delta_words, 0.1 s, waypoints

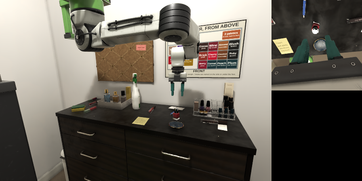R 234 201 777, 0 100 0, 93 0 -36, 43. Base. Camera 361, -1 22 98, 100 5 0

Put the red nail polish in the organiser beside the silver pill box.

R left 6 down 14 near 2 tipaway 0 B500500500
